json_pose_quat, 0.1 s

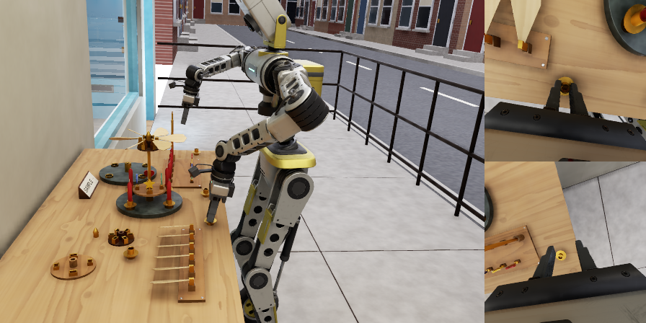R 307 -382 146, 21 -4 -98, -18 -98 1, 40. L 294 320 28, 21 -4 -98, -14 -99 1, 17. Base. Camera 489 1485 610, -22 -92 -33, -97 22 5
{"right": {"position": [0.307, -0.382, 0.146], "rotation": [0.013, 0.990, -0.089, 0.106], "gripper": 0.040}, "left": {"position": [0.294, 0.320, 0.028], "rotation": [0.010, 0.992, -0.070, 0.107], "gripper": 0.017}, "base": [0.000, 0.000, 0.000]}

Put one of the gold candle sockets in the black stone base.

{"left": {"position": [0.294, 0.320, 0.051], "rotation": [0.010, 0.992, -0.072, 0.107], "gripper": 0.010}}
